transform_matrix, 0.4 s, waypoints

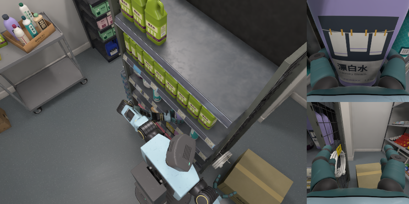R 292 -277 106, 100 1 0, 1 -100 0, 112, tips 19 -67 131, 19 67 130, -19 67 130, -19 -67 131. L 422 290 69, 84 -55 0, -55 -84 1, 103, tips 18 60 131, 19 -60 131, -19 -57 132, -19 57 132. Base. Camera -175 -181 1655, 28 39 -88, 77 -63 -3
right matrix: 0.001 0.008 1.000 0.292 0.000 -1.000 0.008 -0.277 1.000 0.000 -0.001 0.106; gripper: 0.112; thumb: 0.019 -0.067 0.131; index: 0.019 0.067 0.130; middle: -0.019 0.067 0.130; ring: -0.019 -0.067 0.131
left matrix: 0.002 -0.545 0.838 0.422 0.007 -0.838 -0.545 0.290 1.000 0.007 0.002 0.069; gripper: 0.103; thumb: 0.018 0.060 0.131; index: 0.019 -0.060 0.131; middle: -0.019 -0.057 0.132; ring: -0.019 0.057 0.132
base: 0.000 0.000 0.000

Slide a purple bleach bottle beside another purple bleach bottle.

right matrix: 0.000 0.008 1.000 0.291 -0.002 -1.000 0.008 -0.278 1.000 -0.002 0.000 0.105; thumb: 0.019 -0.068 0.131; index: 0.019 0.067 0.131
left matrix: 0.003 -0.326 0.945 0.330 0.002 -0.945 -0.326 0.140 1.000 0.003 -0.002 0.074; gripper: 0.089; thumb: 0.018 0.032 0.134; index: 0.019 -0.018 0.133; middle: -0.019 -0.018 0.133; ring: -0.019 0.018 0.132
